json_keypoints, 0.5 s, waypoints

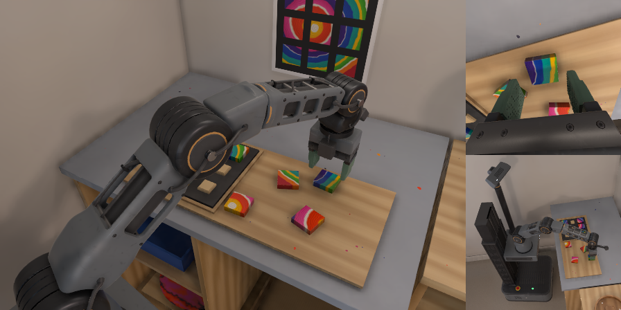R 625 -153 69, 0 0 -100, 6 -100 0, 66. Base. Camera 24 -393 636, 57 51 -65, 63 -77 -5
{"arm": {"points": [626.0, -152.9, 189.2, 622.8, -110.2, 69.2, 628.2, -195.8, 69.2]}, "base": [0.0, 0.0, 0.000]}

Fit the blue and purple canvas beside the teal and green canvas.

{"arm": {"points": [626.7, -152.2, 148.7, 623.8, -109.4, 28.7, 628.4, -195.0, 28.7]}}
